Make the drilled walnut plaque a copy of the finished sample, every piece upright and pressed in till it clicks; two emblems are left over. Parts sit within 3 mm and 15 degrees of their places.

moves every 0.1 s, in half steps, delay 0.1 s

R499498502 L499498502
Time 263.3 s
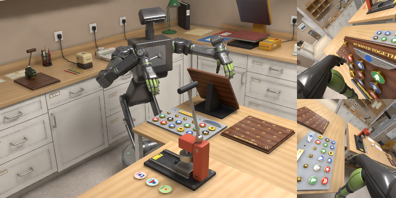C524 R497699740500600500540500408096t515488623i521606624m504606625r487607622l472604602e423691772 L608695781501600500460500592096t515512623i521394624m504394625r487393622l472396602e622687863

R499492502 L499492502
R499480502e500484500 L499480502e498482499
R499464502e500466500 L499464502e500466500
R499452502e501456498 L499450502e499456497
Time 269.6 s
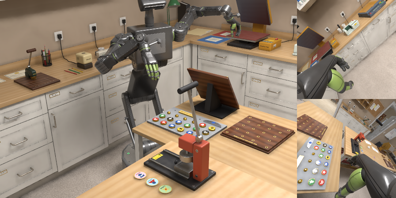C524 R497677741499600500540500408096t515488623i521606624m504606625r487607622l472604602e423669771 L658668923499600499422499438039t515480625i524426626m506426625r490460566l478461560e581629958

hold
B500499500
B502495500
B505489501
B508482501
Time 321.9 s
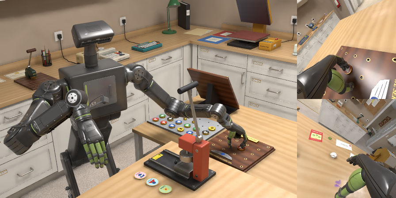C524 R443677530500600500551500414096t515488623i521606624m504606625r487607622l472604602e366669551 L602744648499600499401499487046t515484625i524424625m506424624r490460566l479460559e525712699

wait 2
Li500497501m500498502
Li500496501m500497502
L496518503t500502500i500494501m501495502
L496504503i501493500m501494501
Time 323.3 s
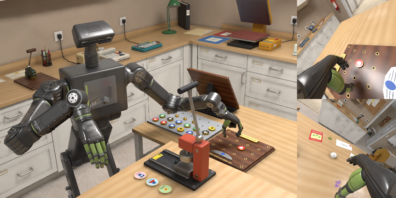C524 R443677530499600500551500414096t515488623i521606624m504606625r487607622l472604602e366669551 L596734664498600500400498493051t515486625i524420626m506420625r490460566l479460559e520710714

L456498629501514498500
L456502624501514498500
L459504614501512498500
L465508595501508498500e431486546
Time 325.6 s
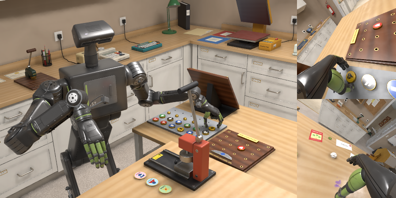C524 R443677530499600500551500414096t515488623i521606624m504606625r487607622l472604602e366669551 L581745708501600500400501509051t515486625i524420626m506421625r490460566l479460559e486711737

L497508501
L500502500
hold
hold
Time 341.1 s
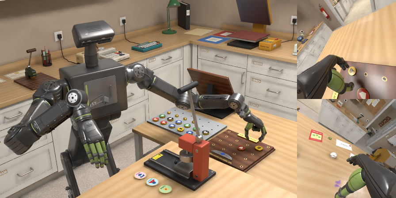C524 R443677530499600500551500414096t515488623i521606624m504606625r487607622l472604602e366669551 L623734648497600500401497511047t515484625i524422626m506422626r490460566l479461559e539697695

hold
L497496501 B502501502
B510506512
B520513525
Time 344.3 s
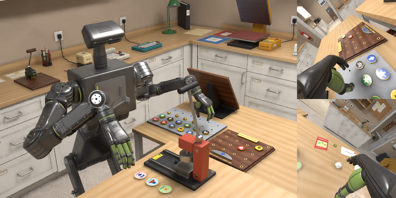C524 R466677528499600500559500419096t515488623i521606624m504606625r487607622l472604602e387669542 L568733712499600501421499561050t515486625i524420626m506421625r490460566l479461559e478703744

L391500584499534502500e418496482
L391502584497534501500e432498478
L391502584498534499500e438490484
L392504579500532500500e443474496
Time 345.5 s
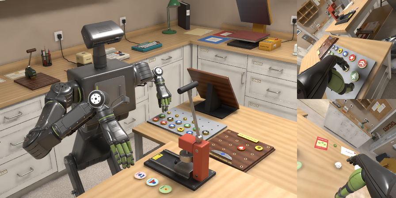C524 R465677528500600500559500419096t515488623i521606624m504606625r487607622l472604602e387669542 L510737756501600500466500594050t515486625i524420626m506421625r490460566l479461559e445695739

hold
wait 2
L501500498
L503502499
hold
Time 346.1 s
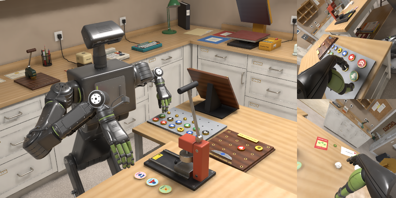C524 R465677528500600500559500419096t515488623i521606624m504606625r487607622l472604602e387669542 L510738756500600500466500594050t515486625i524420626m506421625r490460566l479461559e446696739

hold
L501498498
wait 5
L500508496
L501520494
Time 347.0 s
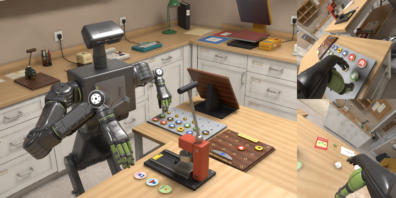C524 R465677528500600500559500419096t515488623i521606624m504606625r487607622l472604602e387669542 L511738756500600500466500594050t515486625i524420626m506421625r490460566l479461559e446696739

L499530493
L499534493
L500532496
L501526498
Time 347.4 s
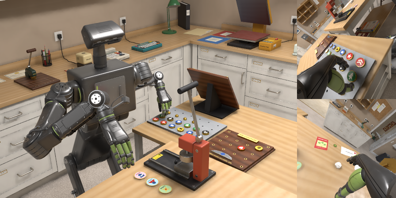C524 R465677528500600500559500419096t515488623i521606624m504606625r487607622l472604602e387669542 L511744755500600500466500594050t515486625i524420626m506421625r490460566l479461559e446698737

L501516498
L500510500
hold
hold
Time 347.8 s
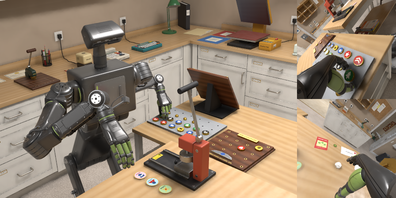C524 R465677528500600500559500419096t515488623i521606624m504606625r487607622l472604602e387669542 L511748754500600500466500594050t515486624i524420626m506421625r490460566l479461559e446700736

hold
Lt500494500i500506500m500506500
L500504500t500488500i500512500m500512500
Li500512500m500512500
Lt500488500m500505500
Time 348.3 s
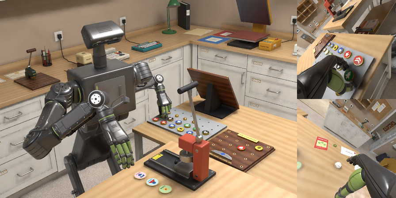C524 R465677528500600500559500419096t515488623i521606624m504606625r487607622l472604602e387669542 L511748755500600501466500594043t515483625i524424626m506426625r490460566l479461559e446700736

L501504498499500502500t500499499i500502499
Lt501493499i500504499m500503499r500500499
Lt501488497i499506498m500506498r500500497l500500498
Lt502484496i499507498m500507497l501500497
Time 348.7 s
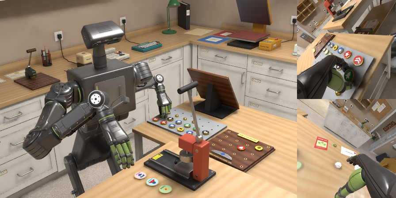C524 R465677528500600500559500419096t515488623i521606624m504606625r487607622l472604602e387669542 L511748755500600501466499594035t515480625i524430626m506431625r490460566l479461559e446700736

Lr500500497
L501502498t501485497i499508499m500507498r500500497l501499497
L501492498r500500497
L501478498r500500497l500500498
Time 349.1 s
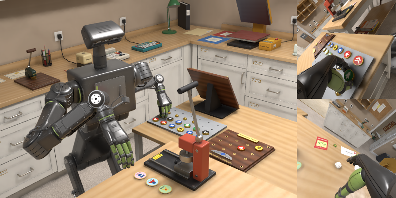C524 R465677528500600500559500419096t515488623i521606624m504606625r487607622l472604602e387669542 L511748755500600501466499594033t515479624i524431625m507432625r490460562l479461556e447700736

L501464498i499508498r500500497l500500498
L504456493
L520452472
L538452448t502484497m499507498r499499498l500499498
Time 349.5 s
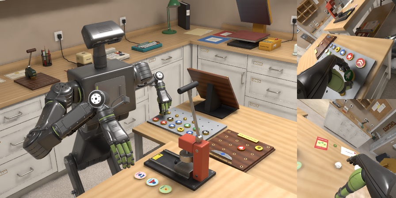C524 R465677528500600500559500419096t515488623i521606624m504606625r487607622l472604602e387669542 L511742754500600500466500594032t515479624i524431626m507432625r491460558l479460553e446698737

L557464422
L569476406e536528497
L575486398r500498499l500499499e549536498
L575492398e557534500
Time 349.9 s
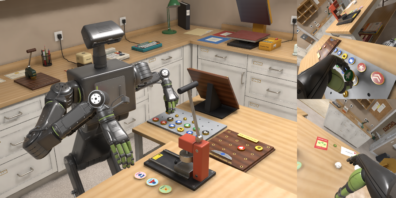C524 R465677528500600500559500419096t515488623i521606624m504606625r487607622l472604602e387669542 L522734738500600501466499594032t515479624i524431626m506432625r490459557l479459551e450700738

L575496398500502500500e564532499
L573498399e573532497
L573498399e579532494
L575498398e587530492
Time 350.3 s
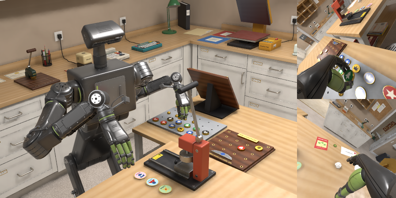C524 R466677528500600500559500419096t515488623i521606624m504606625r487607622l472604602e387669542 L539733716499600501466499594032t515479624i524431626m506432625r490458556l478458551e465707738

L575496398e593524486
L574498400e596520480
L573498399e599516475
L573498399498500499500e601512467
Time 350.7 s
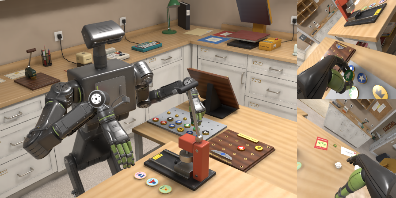C524 R466677528499600500559500419096t515488623i521606624m504606625r487607622l472604602e387669542 L554733696499600501466499594032t515479624i524431626m506432625r490458556l478458551e485713735

L572498400498502499500e599508462
L574498401t500485497r500499500e598502456
L570498404e594496452
L566498411e583492450
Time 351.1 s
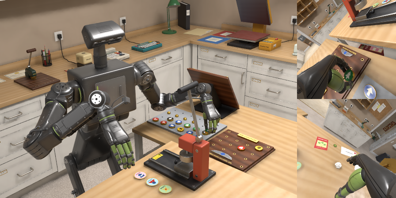C524 R466677527499600500559500419096t515488623i521606624m504606625r487607622l472604602e387669542 L572734672499600501467499594032t515479624i524431626m506432625r490457556l478458551e508714727

L554500425e565492454
L541500443e548494460
L525500464
L511502481
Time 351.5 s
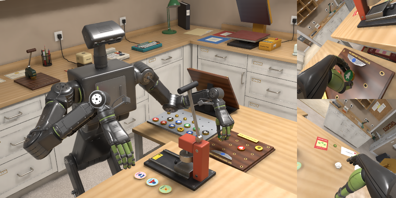C524 R466677527499600500559500419096t515488623i521606624m504606625r487607622l472604602e387669542 L585734655499600501467499594032t514479624i524431626m506432625r490457556l478458551e523712718

L502502492
hold
hold
hold
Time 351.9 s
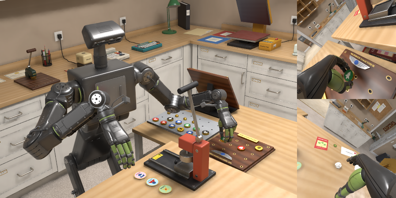C524 R466677527499600500559500419096t515488623i521606624m504606625r487607622l472604602e387669542 L587734652500600501467499594032t514479624i524431626m506432625r490457556l478458551e525712716

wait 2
L496496503
hold
L496496503
hold
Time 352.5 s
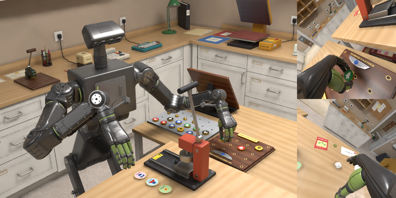C524 R466677527499600500559500419096t515488623i521606624m504606625r487607622l472604602e387669542 L586734652500600500467499594032t514479624i524431626m506432625r490457556l478458551e525712716

hold
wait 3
L497512496500502500500
L498526495500504500500t502485497
L498530495500506500500
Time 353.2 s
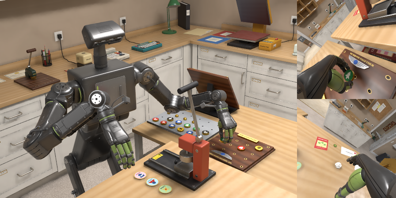C524 R466677527499600500559500419096t515488623i521606624m504606625r487607622l472604602e387669542 L586735652500600501468499595032t514479624i524431626m506432625r490457556l478458551e524712716

L497526496
L498522499
L497520501
L497518501
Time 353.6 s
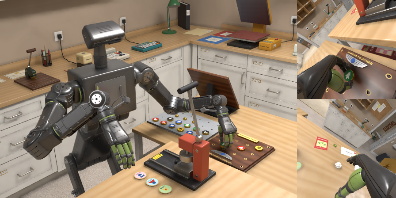C524 R466677527499600500559500419096t515488623i521606624m504606625r487607622l472604602e387669542 L587743651499600501470499596032t515479624i524431626m506432625r490457556l478458551e523714715

L497514501
L497508501
L497504501
hold
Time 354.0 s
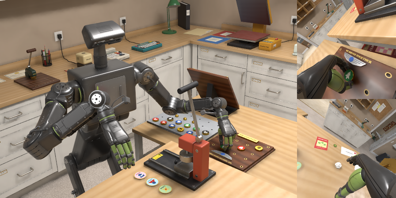C524 R466677527499600500559500419096t515488623i521606624m504606625r487607622l472604602e387669542 L586746651499600501470499596032t515479624i524431626m506432625r490457556l478458551e522715715

hold
L499498502
hold
Lt501489498i499506499m500506498
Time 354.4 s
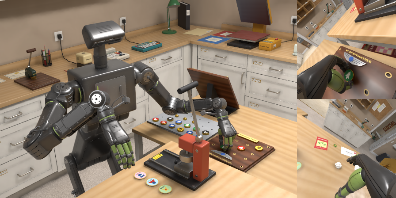C524 R466677527499600500559500419096t515488623i521606624m504606625r487607622l472604602e387669542 L586746651499600501470499596032t515479624i524431626m506432625r490457556l478458551e522715715

Lt500496500i500502500m500502500
Lt500501500i500499500m500499500
Lt500503500i500497500m500497500
Lt500505500i500495500m500495500
Lt500506500i500492500m500492500r500502503l500501504
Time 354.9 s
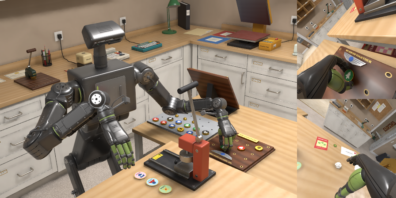C524 R466677527499600500559500419096t515488623i521606624m504606625r487607622l472604602e387669542 L586746651499600501470499596036t515481624i524429626m506430626r490457556l478458551e522715715

Lt500502500i500495500r500503504l500501503
Lr500502506l501502505
L498496499m500499500l500500503
L498488499l500500503
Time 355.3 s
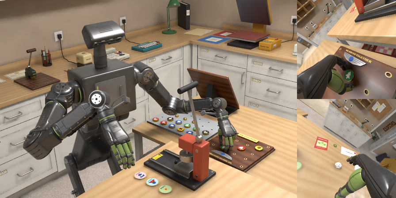C524 R466677527499600500559500419096t515488623i521606624m504606625r487607622l472604602e387669542 L586746651499600501470499596047t515484624i524422626m506422626r490460560l478460554e522715715

L497482501r500500502l500500503
L497480505r500500502l500500502
L494484510503500499500r500500502
L490490522r500500502l501500501
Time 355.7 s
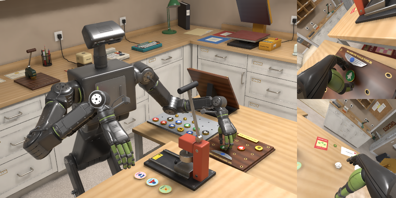C524 R466677527499600500559500419096t515488623i521606624m504606625r487607622l472604602e387669542 L586743651500600501470499596047t515484624i524422626m506422626r490460564l478460558e522714715

L488496534503500502500
L488500530503500502500
L491504520l500501501
L495508509502500501500
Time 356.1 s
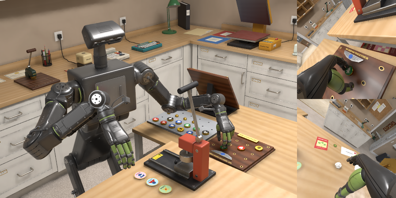C524 R466677527499600500559500419096t515488623i521606624m504606625r487607622l472604602e387669542 L585743657499600503470497595047t515484624i524422626m506422626r490460566l479460559e521713719

L498512503
L499512502
L496516503
L498520503i500499500
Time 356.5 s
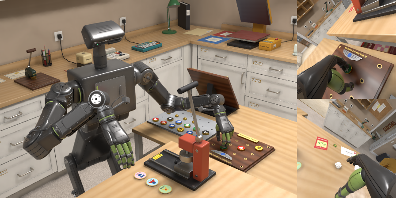C524 R465677527500600500559500419096t515488623i521606624m504606625r487607622l472604602e387669542 L584744658499600503470497595046t515484624i524423626m506423625r490460566l479461560e520713719

L498524503m501499500
R502498501
Li499498500
Lm500498501
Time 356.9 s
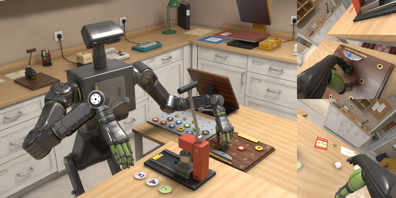C524 R465677527500600500559500419096t515488623i521606624m504606625r487607622l472604602e387669542 L584744658500600502470498596045t515484624i524424625m506424625r490460566l479461560e519714719

Li499497501m500497501
L497518505t500502500i499495501m500495502
L497504505i499494501m501494502
L498490503i499494501m501494502
L496472503m501495501
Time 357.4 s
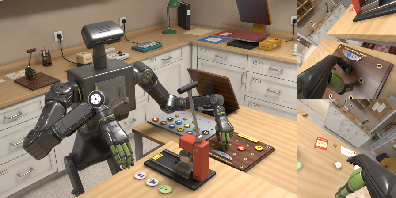C524 R465677527500600500559500419096t515488623i521606624m504606625r487607622l472604602e387669542 L584744658499600503470497595050t515485624i523420625m506421625r490460566l479461560e519714719

L490458510i500501500m500498500
L466456532i501502500m500502499e481498522
L444464556i501502500
L424476574498498499500
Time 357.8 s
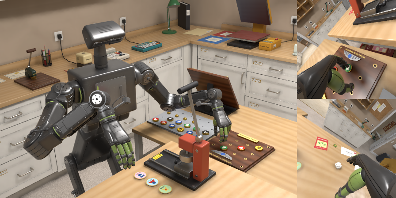C524 R466677527499600500559500419096t515488623i521606624m504606625r487607622l472604602e387669542 L580736663499600504470496595052t515486624i523419626m507419626r490460566l479461560e519712722

L413484586i500501500
L410490592500498500500
L410494592500498500500
L408498591499498502500e381494525
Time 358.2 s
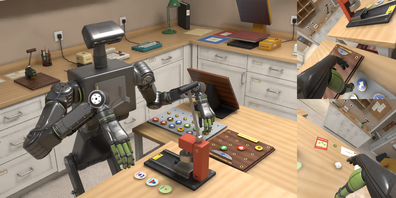C524 R466677527499600500559500419096t515488623i521606624m504606625r487607622l472604602e387669542 L564734679500600503469497595051t515486624i524420626m507420625r490460566l479461560e498713733

L407500592499498502500e377488516
L409502593e377478511
L409502593500498500500e381472504
L412504588
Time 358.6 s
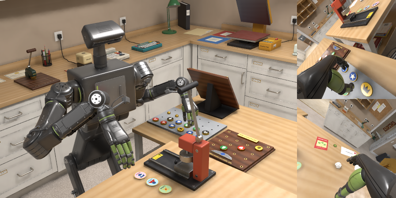C524 R466677527499600500559500419096t515488623i521606624m504606625r487607622l472604602e387669542 L542733702500600502467498594051t515486624i524420626m507420625r490460566l479461560e472710737

L419508583497498501500
L434512569
L451514551e441458504
L473518528e464460512
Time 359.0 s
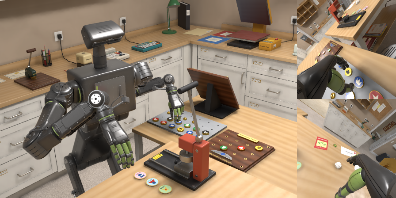C524 R465677527500600500559500419096t515488623i521606624m504606625r487607622l472604602e387669542 L525735718500600500466500594051t515486624i524420626m507420625r490460566l479461560e450704735

L490518510502498501500e482476508
L499512502
hold
hold
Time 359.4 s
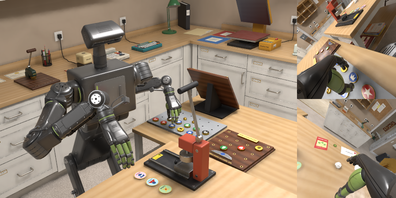C524 R465677527500600500559500419096t515488623i521606624m504606625r487607622l472604602e387669542 L523739720500600501465499594051t515486624i524420626m507420625r490460566l479461560e445698736

hold
hold
hold
L504500497
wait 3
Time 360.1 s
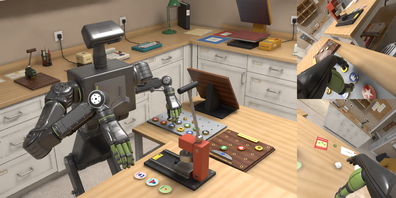C524 R465677527500600500559500419096t515488623i521606624m504606625r487607622l472604602e387669542 L523739720500600501465499594051t515486624i524420626m507420625r490460566l479461560e445698737

L502508501e500496504
L503518499e501492507
L503528499e500488509
L503534499500502500500e500484512
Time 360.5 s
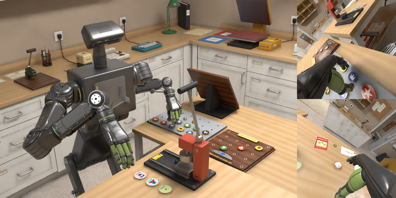C524 R465677527500600500559500419096t515488623i521606624m504606625r487607622l472604602e387669542 L524742720500600501465499594051t515486624i524420626m507420625r490460566l479461560e445698737

L503530499e502486513
L503524499e501492507
L500516500e499498502
L500508500
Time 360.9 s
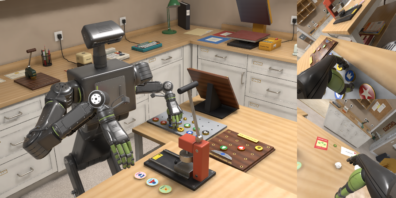C524 R465677528500600500559500419096t515488623i521606624m504606625r487607622l472604602e387669542 L524747720500600501466499594051t515486624i524420626m507420625r490460566l479461560e446695740

L500504500m499501500
hold
L500502500
hold
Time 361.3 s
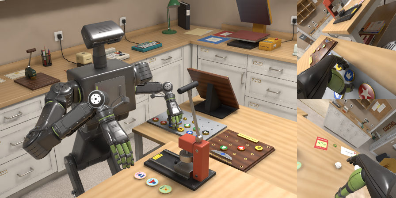C524 R465677527500600500559500419096t515488623i521606624m504606625r487607622l472604602e387669542 L524748720500600501466499594050t515486624i524421626m506421625r490460566l479461560e446695740

Lt501494500i500506500m500506500
Lt500488500i500512500m500512500
L500504500i500512500m500512500
Lt500489500m500505500
L500504500t500499499m500502500
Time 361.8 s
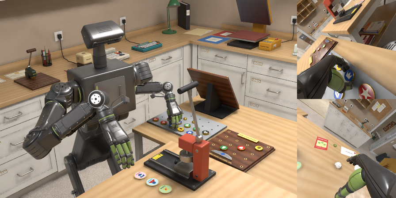C524 R465677527500600500559500419096t515488623i521606624m504606625r487607622l472604602e387669542 L524748720500600501466499594038t515481625i524427626m506429625r490460566l479461560e446695740

Lt501494499i500504499m500502499l500500499
Lt501488497i499507498m500505498r500500497l501500497
Lt502484497i499508498m500506498
Li499507498r500500497l501499497
Lt501484497i499508498m500506498r500500497l501500497
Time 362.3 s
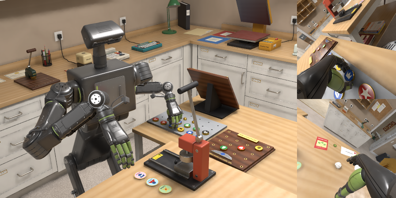C524 R465677527500600500559500419096t515488623i521606624m504606625r487607622l472604602e387669542 L524748720500600501466499594033t515479624i524431625m506433625r490460563l479461558e446695740

L500500500
L500492500r500500497l500500498
L500478500
L501464498r500499497l500500498e498500499
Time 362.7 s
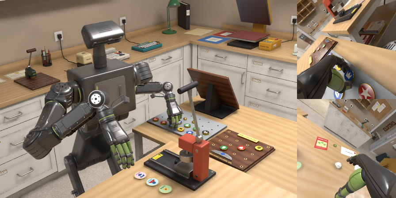C524 R465677527500600500559500419096t515488623i521606624m504606625r487607622l472604602e387669542 L524748720500600501466499594032t515479624i524431625m506433625r491460560l479461555e446695740

L506456494e507518492
L530452480l500499498e534538492
L556454465t502485497r499499498e565538507
L583466450500502500500
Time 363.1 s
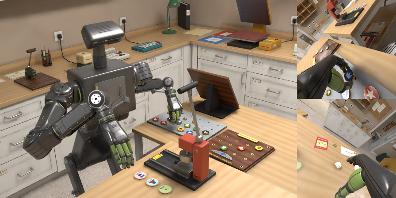C524 R465677528500600500559500419096t515488623i521606624m504606625r487607622l472604602e387669542 L526739718500600501466499594032t514479624i524431625m506433625r491459558l479460553e449698739

L600478437
L607488432500502500500r500498499l500499499
L605492431500502500500
L604494432
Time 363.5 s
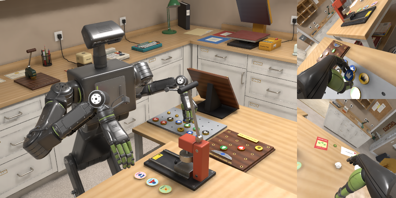C524 R466677528499600500559500419096t515488623i521606624m504606625r487607622l472604602e387669542 L547734706500600501467499594032t515479624i524431625m506433625r490458556l478459551e472704744

L604496432498502499500
L605498431
L605498431
L604496432501502498500
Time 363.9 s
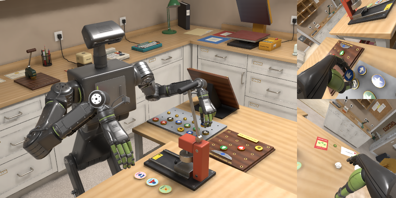C524 R466677527499600500559500419096t515488623i521606624m504606625r487607622l472604602e387669542 L570734691499600501469499595032t515479624i524431625m506433625r490457556l478459551e500705741

L604498432e609484453
L603498431499502497500
L603498431
L599498434498502499500
